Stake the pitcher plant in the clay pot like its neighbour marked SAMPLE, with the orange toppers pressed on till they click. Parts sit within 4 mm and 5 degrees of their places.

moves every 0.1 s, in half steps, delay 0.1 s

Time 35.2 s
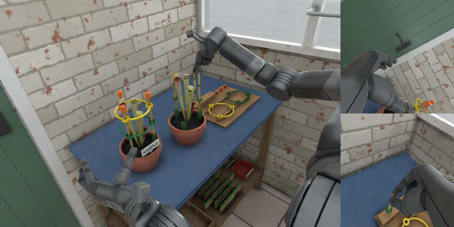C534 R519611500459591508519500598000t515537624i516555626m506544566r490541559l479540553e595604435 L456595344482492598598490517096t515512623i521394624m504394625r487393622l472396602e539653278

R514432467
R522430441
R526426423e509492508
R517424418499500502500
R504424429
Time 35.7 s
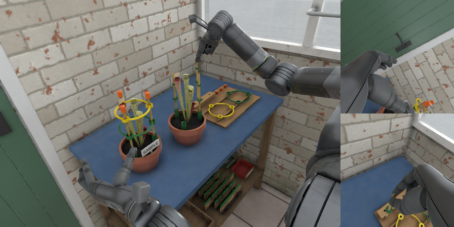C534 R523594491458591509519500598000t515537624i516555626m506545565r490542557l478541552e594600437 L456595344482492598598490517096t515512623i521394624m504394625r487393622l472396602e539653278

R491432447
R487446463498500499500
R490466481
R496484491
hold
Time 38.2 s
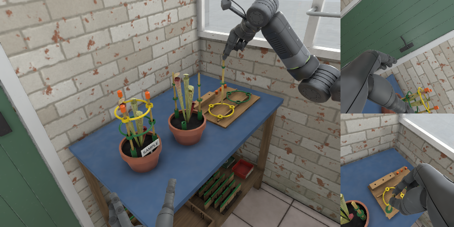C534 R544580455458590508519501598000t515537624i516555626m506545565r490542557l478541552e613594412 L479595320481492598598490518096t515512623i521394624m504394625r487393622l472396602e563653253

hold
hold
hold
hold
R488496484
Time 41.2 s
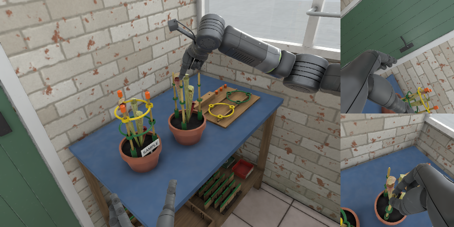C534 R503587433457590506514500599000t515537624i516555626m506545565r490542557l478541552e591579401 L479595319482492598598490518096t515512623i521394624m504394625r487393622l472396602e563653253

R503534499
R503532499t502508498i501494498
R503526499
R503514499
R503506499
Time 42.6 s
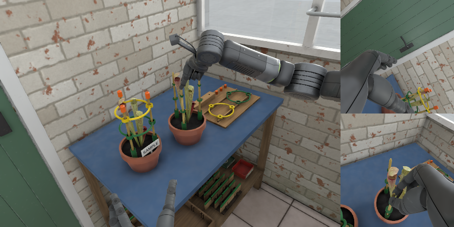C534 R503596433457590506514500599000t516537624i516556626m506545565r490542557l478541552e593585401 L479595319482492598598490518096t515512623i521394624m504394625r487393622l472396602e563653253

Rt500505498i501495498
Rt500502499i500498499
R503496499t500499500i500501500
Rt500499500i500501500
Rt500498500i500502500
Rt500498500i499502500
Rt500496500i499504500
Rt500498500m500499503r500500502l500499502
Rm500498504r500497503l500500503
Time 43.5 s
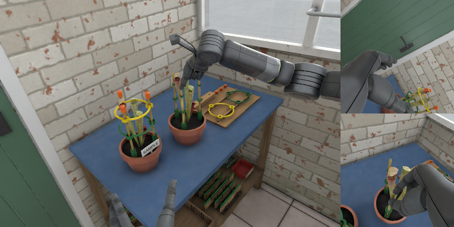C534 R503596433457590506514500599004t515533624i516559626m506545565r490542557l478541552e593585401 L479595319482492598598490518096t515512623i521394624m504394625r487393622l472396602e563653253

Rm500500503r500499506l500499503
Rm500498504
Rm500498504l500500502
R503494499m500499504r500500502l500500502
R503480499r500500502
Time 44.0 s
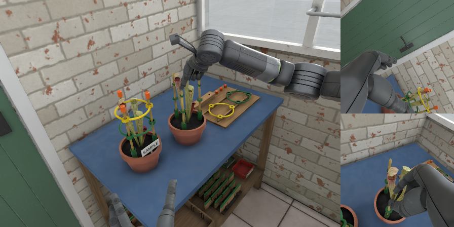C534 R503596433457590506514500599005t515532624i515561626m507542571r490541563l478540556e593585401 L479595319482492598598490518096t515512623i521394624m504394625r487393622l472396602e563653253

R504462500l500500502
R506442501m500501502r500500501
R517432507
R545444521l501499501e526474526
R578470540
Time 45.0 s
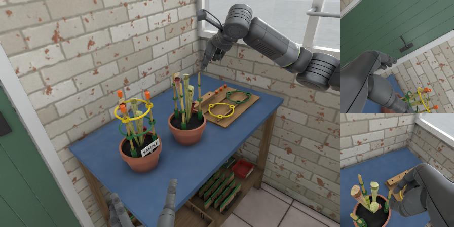C534 R525584445456590506514500599005t515532624i515561626m507543574r490540566l479539559e609584413 L480595319482492598598490518096t515512623i521394624m504394625r487393622l472396602e563653253

R596530554506498494500e594524528
R590546556509496492500
R581560555513494489500
R572570552517492487500
R564580550520492486500
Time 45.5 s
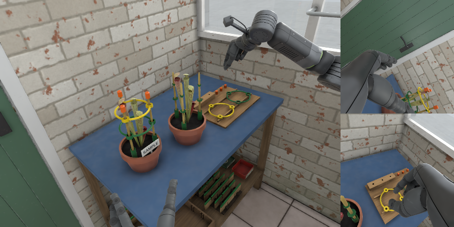C534 R548593459461592510511494599005t515532624i515561626m507543574r490540566l479539559e632591419 L480595319482492598598490518096t515512623i521394624m504394625r487393622l472396602e563653253

R559584550521492484500
R557586549521492484500
R557586549521492484500e571522492
R557586549521492484500e568518490
R557586549522492485500e561516489
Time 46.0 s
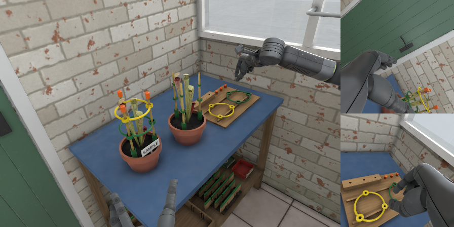C534 R563614473472593523502476597005t516532624i515561626m507543574r490540566l479539559e650599418 L480595319482492598598490518096t515512623i521394624m504394625r487393622l472396602e563653253

R556586548522492485500
R557586549521492484500
R556586548521492484500
R547584547519494488500
R535584543516494488500
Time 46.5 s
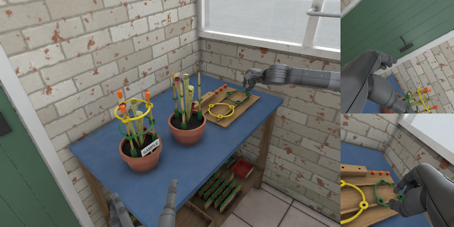C534 R578635485482591538491460591005t516532624i515561626m507543574r490540566l479539559e663603415 L480594319482492598598490518096t515512623i521394624m504394625r487393622l472396602e563653253

R518574540511496493500
R506566533e480518495
R499552527
R496534519
R497516510501500498500
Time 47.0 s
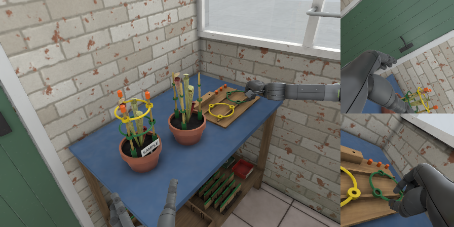C534 R583652495486588544486454588005t516532624i515561626m507543574r490540566l479539559e661608413 L480594319482492598598490518096t515512623i521394624m504394625r487393622l472396602e563653253

hold
R498498499
hold
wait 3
R497498498
hold
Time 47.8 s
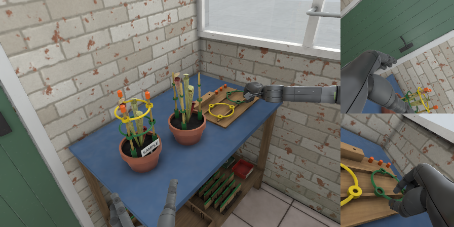C534 R582656497486588545486453587005t516532624i515561626m507543574r490540566l479539559e659609413 L480595319482492598598490518096t515512623i521394624m504394625r487393622l472396602e563653253

hold
hold
R498508508502500501500
R496520516
R495526518501500503500
R494524515
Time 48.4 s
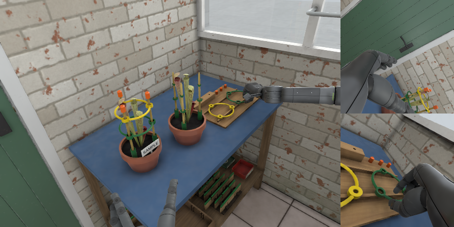C534 R582658498486588545486453587005t515532624i515561626m507543574r490540566l479539559e657610413 L480594319482492598598490518096t515512623i521394624m504394625r487393622l472396602e563653253

R496520511
R495518509
R499510506
hold
hold
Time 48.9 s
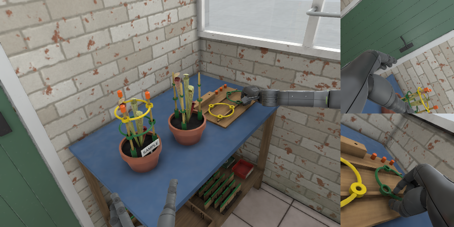C534 R580663501485588545486453587005t516532624i515561626m507543574r490540566l479539559e652613412 L480595319482492598598490518096t515512623i521394624m504394625r487393622l472396602e563653253

hold
Rt500505500i501494500
hold
Ri501494500
Rt500505500i501494500
Rt500503499i501496499
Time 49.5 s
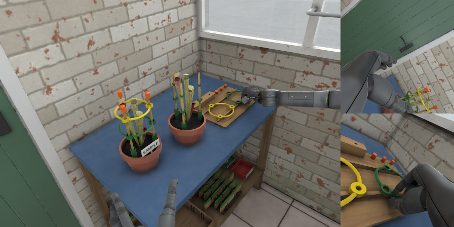C534 R581663501485588545487453587000t516536625i516557626m507543574r490540566l479539559e652613412 L480595319482492598598490518096t515512623i521394624m504394625r487393622l472396602e563653253

Rt500507497i501492496m500500498r500500498l500500498
Rt500510496i501490495m500500497r500500497
Rm500500497l501500497
R499490497t501510497m500500497r500500497
R499476497m500500497r500500497l501501498
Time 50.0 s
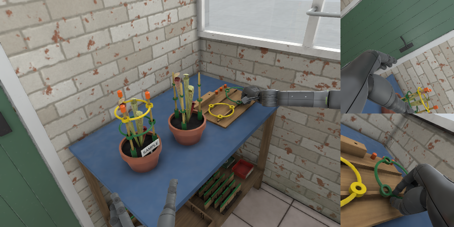C534 R581663501485588545486453587000t515538624i516554625m507543571r490540563l479539557e652613412 L480595319482492598598490518096t515512623i521394624m504394625r487393622l472396602e563653253

R498460499t502510497m500500497l500500498
R496450495m500500497r500500497l500500498
R486438488498500499500
R474426474497500498500m500500497r500501497l500501498
R458416460496500500500e498470515
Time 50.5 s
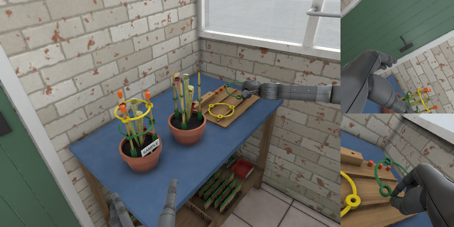C534 R579653500485588545486453587000t515538624i516554625m507544567r491540559l479540554e655610413 L480594319482492598598490518096t515512623i521394624m504394625r487393622l472396602e563653253

R452412452494500499500m500500497l500501498
R448408450494500499500m500501498r499501499
R446408449494498499500
R446406449494498499500
R445406451494500499500m500501499r500501499l500501499
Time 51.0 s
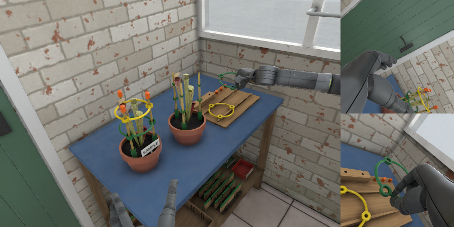C534 R567632489486590541486457589000t515538624i516554625m507545564r490542557l479541552e652604416 L480595319481492598598490518096t515512623i521394624m504394625r487393622l472396602e563653253

R446406449494500499500e454468513
R446406449494500499500e449464513
R446406449494500499500
R446408449494500499500
R446408449494498499500
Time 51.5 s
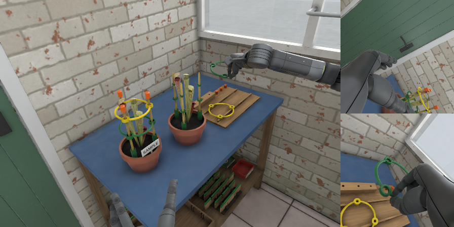C534 R555610476487592536485463592000t515538624i516554625m507546563r490542556l478542551e641596419 L480595319481492598598490518096t515512623i521394624m504394625r487393622l472396602e563653253

R446410449494498499500
R442416444494500499500
R438422439494500499500e423452491
R430432433e421454485
R427446431497500498500e421458478
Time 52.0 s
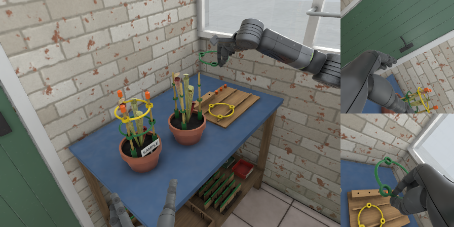C534 R540589463487594531484468593000t515538624i516554625m507546563r490542556l478542551e624587418 L480595319481492598598490518096t515512623i521394624m504394625r487393622l472396602e563653253

R421462425
R417474423
R415486422
R415494422
R421496425
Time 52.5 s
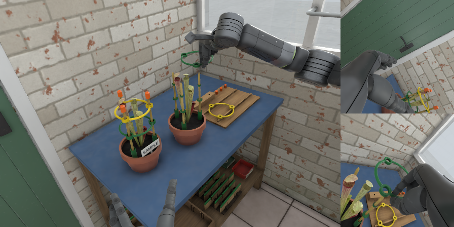C534 R521583445488595530484469594000t515538624i516554625m507546563r490542556l478542551e604579410 L480595319481492598598490518096t515512623i521394624m504394625r487393622l472396602e563653253

R430502433t503510497i501492498r500501500e439482454
R450508451
R472518473
R492520491
Rt501509497i502490496
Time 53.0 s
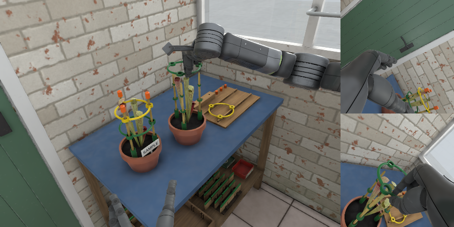C534 R508584432489595530484469594000t517538624i516555626m507546563r490543556l478542551e591577400 L479595319481492598598490518096t515512623i521394624m504394625r487393622l472396602e563653253

R504502500
hold
hold
hold
hold
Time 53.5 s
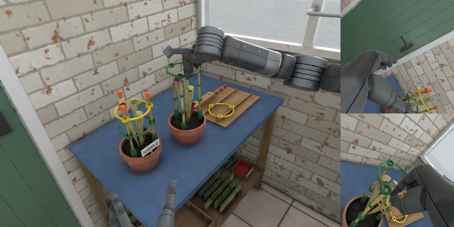C534 R507586432488595530484469594000t517538624i517555625m507546563r490543556l478542551e591578400 L479595319481492598598490518096t515512623i521394624m504394625r487393622l472396602e563653253

R504496500
R506496501
hold
hold
R503498499
hold
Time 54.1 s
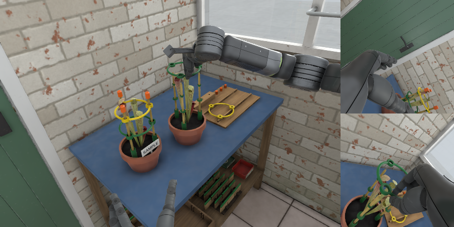C534 R508586432488595530484469594000t517538624i517555625m507546563r490543556l478542551e591578401 L479595319482492598598490518096t515512623i521394624m504394625r487393622l472396602e563653253

R503500499
R503508499498502499500
R502516501498502496500
R502522501498502495500
R502524501
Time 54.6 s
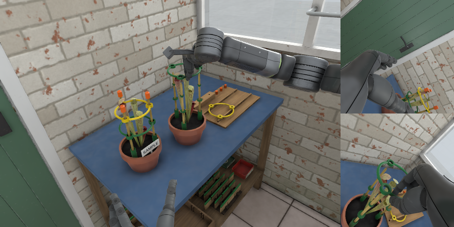C534 R508588432490595529485470594000t517538624i517555625m507546563r490543556l478542551e591578400 L480595319482492598598490518096t515512623i521394624m504394625r487393622l472396602e563653253

R502524501
R503524499
R503526499
R503528499
R503530499
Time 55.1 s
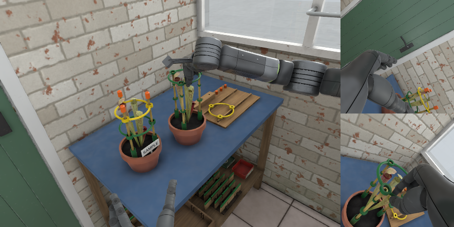C534 R508594432491595529484470594000t517538624i517555625m507546563r490543556l478542551e591582400 L479595319482492598598490518096t515512623i521394624m504394625r487393622l472396602e563653253

R503530499
R503530499
R502528501
R502516501t500509497
hold
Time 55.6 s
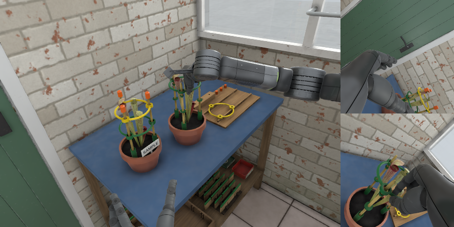C534 R508602432491595529484470594000t517538624i517555625m507546563r490543556l478542551e592587400 L479595319482492598598490518096t515512623i521394624m504394625r487393622l472396602e563653253

hold
hold
hold
R504500500497504501500
R504502500496506502500
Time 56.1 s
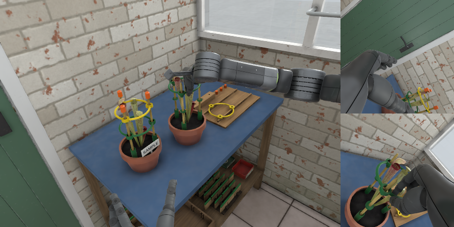C534 R508603433491595529484470594000t516538624i517555625m507546563r490543556l478542551e592587400 L479595319482492598598490518096t515512623i521394624m504394625r487393622l472396602e563653253

R505506498498506503500
R504508498499504502500
R503510499
R502510501
R502512501
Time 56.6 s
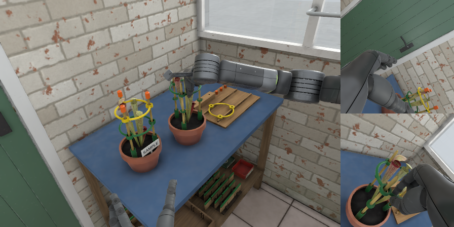C534 R508605432491596527488472595000t516538624i517555625m507546563r490543556l478542551e592588399 L479595319482492598598490518096t515512623i521394624m504394625r487393622l472396602e563653253

R504514500
R503516499
R503518499
hold
hold
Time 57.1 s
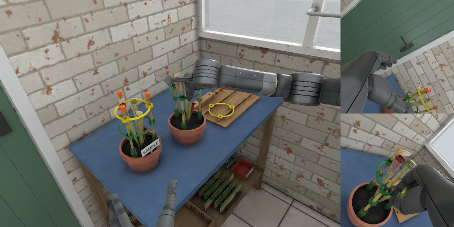C534 R508609432491596527488472595000t516538624i517555625m507546563r490543556l478542551e592590399 L479595319482492598598490518096t515512623i521394624m504394625r487393622l472396602e563653253

hold
R501508498501502503500
R502520497500502504500e502508501
R502534497e504514500
R503538499
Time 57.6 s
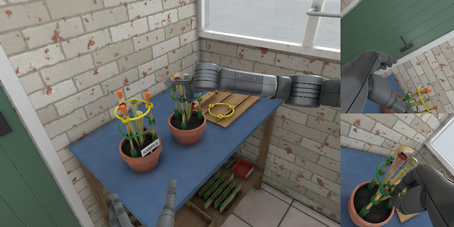C534 R508611432491596528489471595000t516538624i517555625m507546563r490543556l478542551e593592399 L480595319482492598598490518096t515512623i521394624m504394625r487393622l472396602e563653253

R503540499
R502534501
R503526502
R503518502
R503508502
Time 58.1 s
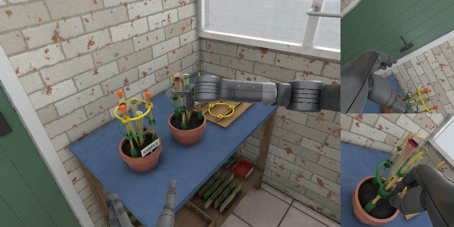C534 R508621432490596527490472595000t516538624i517555625m507546563r490543556l478542551e594596398 L479595319482492598598490518096t515512623i521394624m504394625r487393622l472396602e563653253

hold
hold
hold
Rt501505499i501495499
Rt501500500i500499500
Rt500499500i500501500
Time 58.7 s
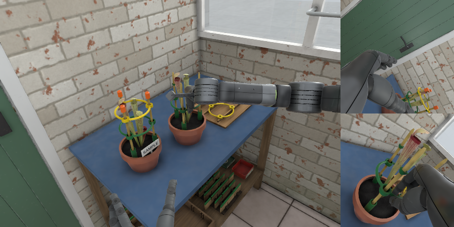C534 R508622432490596527490472595000t516538624i517555626m507546563r490543556l478542551e594597398 L479595319482492598598490518096t515512623i521394624m504394625r487393622l472396602e563653253

Rt500498500i500501500
Ri500502499
Rt500498500i500503500
Rt500497500i499503500
Rt500498500i499503500m500500502r500499502l500499501
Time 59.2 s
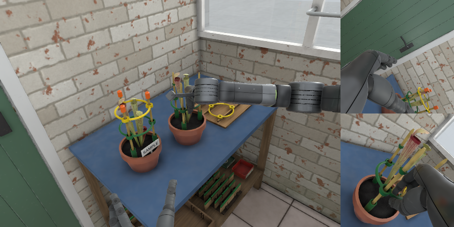C534 R508622432490596527490472595003t516535624i516559626m507546563r490543556l478542551e594597398 L479595319482492598598490518096t515512623i521394624m504394625r487393622l472396602e563653253

Ri499502500m500498504r500497503l500498504
Rt499499500m500498508r500499503l500499503
Rm500499504r500499506l501499505
Ri500501500
Rm499500502r500499504l500500503
R503496499m499501503r500500502l500500502
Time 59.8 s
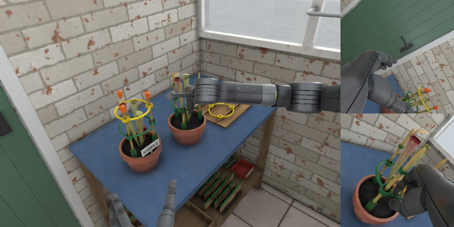C534 R508622432490596527490472595005t515533624i516561626m507544569r490541563l479540556e594597398 L479595319482492598598490518096t515512623i521394624m504394625r487393622l472396602e563653253

R502490497m500500502r500500502l500500502
R503480495m500500503
R504472489m500500503
R508468477l501499501
R511468460
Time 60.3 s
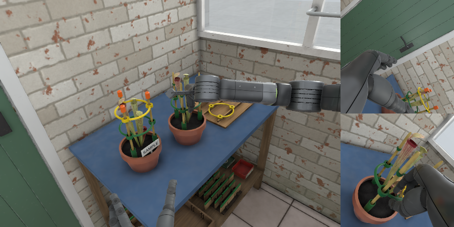C534 R508619431490596527490472595005t515533624i516562626m506544574r490541565l478540559e594596398 L479595319482492598598490518096t515512623i521394624m504394625r487393622l472396602e563653253

R515470444
R537482452e516508512
R568496481e548518532
R594510517e576526548
R606516540e593530551
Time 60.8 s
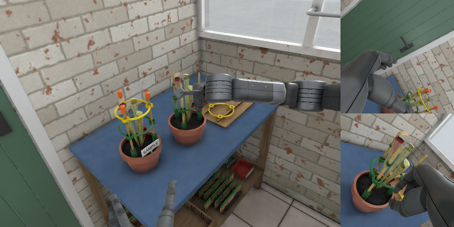C534 R517615422489595528490471595005t515533624i516561626m506544574r490541566l479539560e598597401 L479595319482492598598490518096t515512623i521394624m504394625r487393622l472396602e563653253

R606520549e598528546
R601524553501500498500e601524541
R594534558504500500500e603522533
R584542564507500499500e601520525
R572552568511498501500e592518516
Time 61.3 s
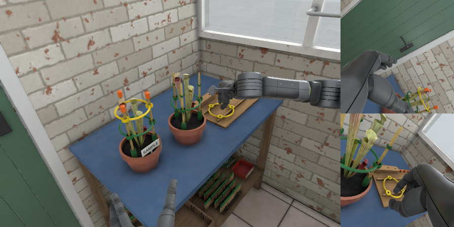C534 R541621435489595529490470595005t515533624i516561626m506544574r490541566l479539560e621604412 L480595319482492598598490518096t515512623i521394624m504394625r487393622l472396602e563653253

R558562572513498501500e583518508
R544570576515496502500e571518504
R534574577518496501500e558518499
R527574570517496503500e544518495
R521572565512496502500
